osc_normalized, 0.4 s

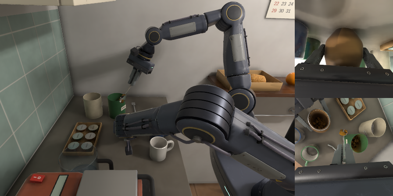R 512 -326 226, 40 6 -92, 80 -51 31, 7. L 521 -215 50, 0 -76 -65, 100 0 0, 90. Camera 479 435 563, -5 -88 -48, -100 3 3

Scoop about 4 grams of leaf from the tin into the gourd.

[0.080, -0.146, 0.025, 0.211, 0.081, -0.402, 0.99, 0.000, 0.000, 0.000, 0.000, 0.000, 0.000, -0.50]
